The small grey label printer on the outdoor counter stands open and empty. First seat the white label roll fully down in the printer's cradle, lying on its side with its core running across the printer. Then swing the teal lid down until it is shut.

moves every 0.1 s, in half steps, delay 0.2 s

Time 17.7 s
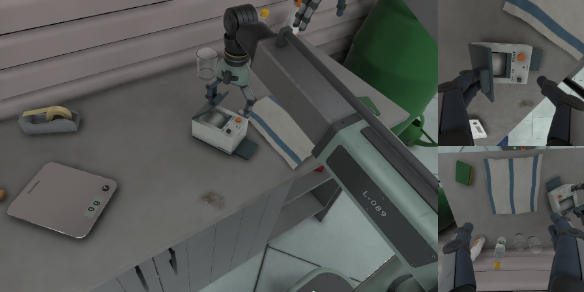C550 R571591443500600500416500446126t500425646i512574647m488574647e585541425 L515641407499600501586501448090t500554645i512447647m488447647e528582386

L516542490
L507534496499500496500
L502530500
L500526500
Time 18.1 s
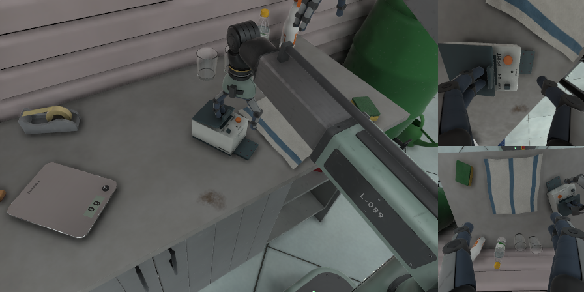C550 R571591443500600500416500446126t500425646i512574647m488574647e585541425 L520649404504600498585496448090t500554645i512447647m488447647e530589384

L500522500
hold
hold
L500518500m500500501
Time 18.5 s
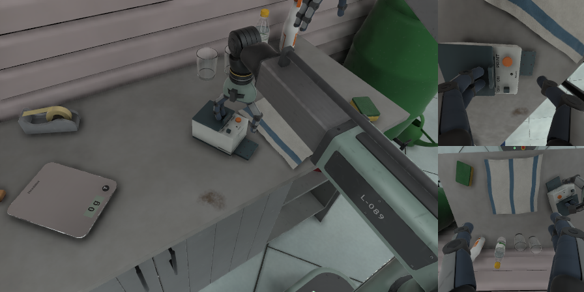C550 R571591442500600500416500446126t500425646i512574647m488574647e585541425 L520651404502600499586498448090t500554645i512447646m488447646e531592383

hold
L500512500494500493500i500500501
L498484500
L500448500
